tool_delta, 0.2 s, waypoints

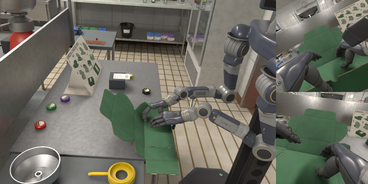R 122 816 1008, -26 83 -49, -96 -22 15, 46, tips 15 17 124, 21 78 125, 4 77 126, -12 79 122, -28 80 109. L 173 764 921, -30 92 26, 95 31 3, 96, tips 15 15 122, 21 -105 125, 4 -107 125, -13 -107 122, -28 -104 102. Base. Camera 840, 3 53 85, 100 -6 0

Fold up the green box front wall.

R492495510502498501512t488487499i500500500m500500500r500500500l500500500 L502506501493499501499t500490502i500498500m500499500 B500501500
